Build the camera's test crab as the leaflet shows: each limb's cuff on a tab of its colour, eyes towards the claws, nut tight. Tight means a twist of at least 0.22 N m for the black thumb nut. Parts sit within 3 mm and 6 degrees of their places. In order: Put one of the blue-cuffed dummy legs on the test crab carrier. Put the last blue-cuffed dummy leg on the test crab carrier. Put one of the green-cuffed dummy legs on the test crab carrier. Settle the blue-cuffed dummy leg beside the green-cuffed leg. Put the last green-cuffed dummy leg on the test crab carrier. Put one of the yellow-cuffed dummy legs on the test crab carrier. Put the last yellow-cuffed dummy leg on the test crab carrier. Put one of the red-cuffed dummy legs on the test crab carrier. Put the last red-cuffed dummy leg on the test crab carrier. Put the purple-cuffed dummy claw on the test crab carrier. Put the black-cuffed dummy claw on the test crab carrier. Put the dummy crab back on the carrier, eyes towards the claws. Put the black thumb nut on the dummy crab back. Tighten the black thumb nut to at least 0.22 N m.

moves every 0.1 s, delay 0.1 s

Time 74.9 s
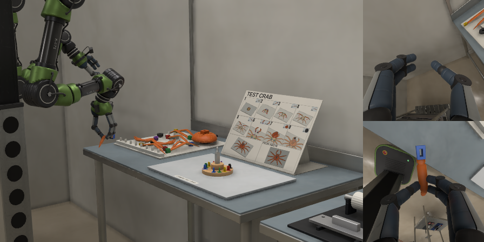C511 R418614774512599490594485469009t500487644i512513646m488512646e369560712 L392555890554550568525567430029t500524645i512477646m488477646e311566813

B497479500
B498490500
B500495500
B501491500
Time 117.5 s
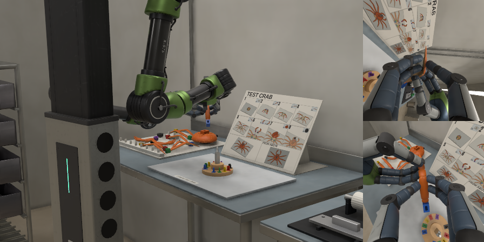C511 R521584743511556582599494490009t500487644i512513647m488513647e471562635 L519581753599512495512401494009t500514643i512489645m488489646e389562720

Lt500505502
Lt500501501
L495499500i500498500m500498500
L489498500
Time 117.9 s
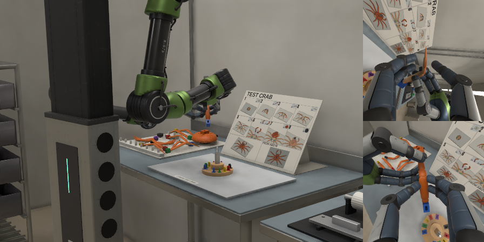C511 R521584743511556582599494490009t500487644i512513647m488513647e471562635 L519581753599512495512401494031t500525646i512477646m488477647e389562720

L480497500i500499500
L472496500
L468496501
L470496501
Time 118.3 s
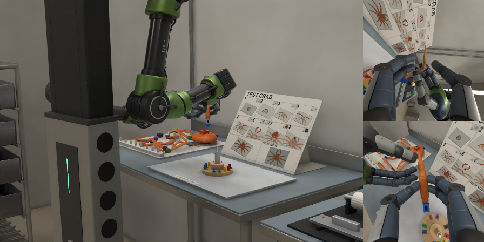C511 R521584743511556582599494490009t500487644i512513647m488513647e471562635 L514581753599512495512401494032t500525646i512476646m488476646e386561717

L477497501
hold
L495499500
hold
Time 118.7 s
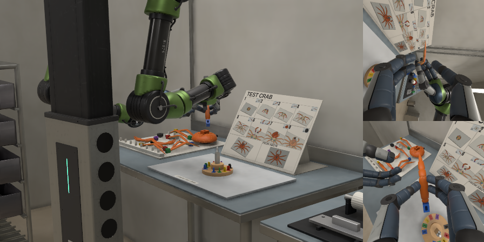C511 R521584743511556582599494490009t500487644i512513647m488513647e471562635 L505580754599512495512401494032t500525646i512476646m488476646e383559711

Rt500528484i500472485m500472485
hold
R499498498
R499492490501502499500
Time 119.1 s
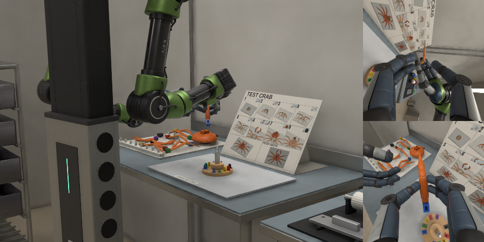C511 R521584743511556582599494490009t500487644i512513647m488513647e471562635 L505580754599512495512401494032t500525646i512476646m488476646e382559711

R499485479501504496500
R498481464501504487500
R496481453500502477500
R495486450498497466500
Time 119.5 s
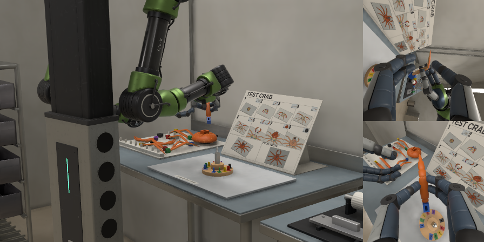C511 R521580735518554582598487487009t500487644i512513647m488513647e466560632 L505580754599512495512401494032t500525646i512476646m488476646e383559711

R496492452495493458500
R497498458491488454500
R498503462488484454500
R499508467485479456500
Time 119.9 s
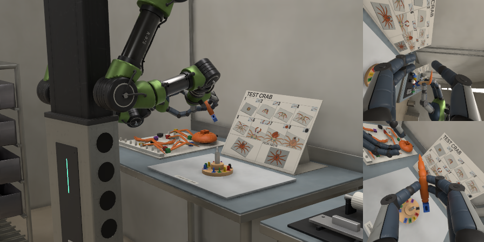C511 R520577719534546582582443497009t500487644i512513647m488513647e449551622 L505579753599512495512401494032t500525646i512476646m488476646e383559711

R500512470481475460500
R500515474478470466500
R501517477476467471500
R502518480474464475500
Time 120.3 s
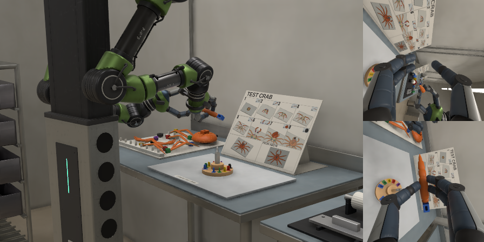C511 R519581710530547583545416531009t500487644i512513647m488513647e442544618 L505579753599512495512401494032t500525646i512476646m488476646e383559711

R502520483474462478500
R503520485474461480500
R503521487474460482500
R502522489474459484500
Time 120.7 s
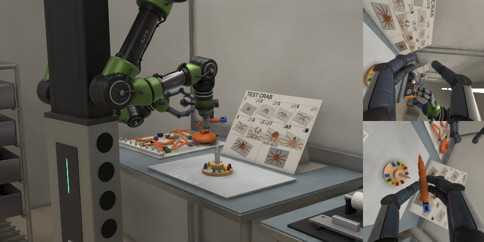C511 R520588704509565575501424565009t500487644i512513647m488513647e447549620 L505579754599512495512401494032t500525646i512476646m488476646e383559711

R502522491474459485500
R501523492474458487500
R501523493474458488500
R501525493472458490500
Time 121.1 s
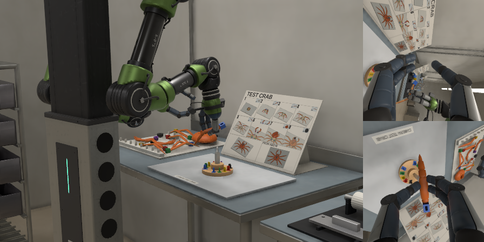C511 R520596700491585553455449574009t500487644i512513647m488513647e458554621 L505579753599512495512401494032t500525646i512476646m488476646e382559711

R501527493471459491500
R500530492470460493500
R500533491469462495500
R499538490470469498500
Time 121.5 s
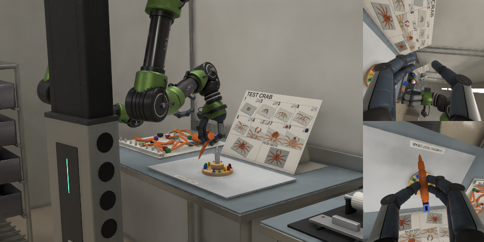C511 R520606696483597515420478555009t500487644i512513647m488513647e471559623 L505579754599512495512401494032t500525646i512476646m488476646e382559711

R499541490473477501500
R499539493479487503500t500527485i500472484
R500532496486494503500
R500520498492498502500
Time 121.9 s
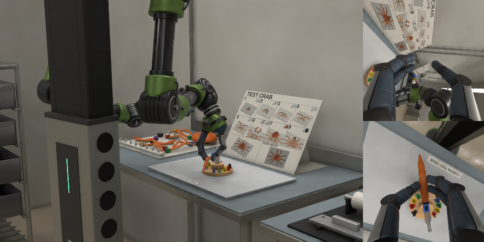C511 R520619693483597481408491538009t500487644i512513646m488513647e480562629 L505579754599512495512401494032t500525646i512476646m488476646e382559711

R500510499
hold
hold
hold
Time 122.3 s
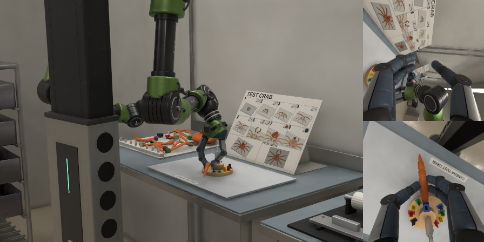C511 R520623692482595476408491537009t500487644i512513646m488513647e481563632 L505580754599512495512401494032t500525646i512476646m488476646e382559711

hold
R499502500501500500500
R499504500501501501500
R499506500
R499507500
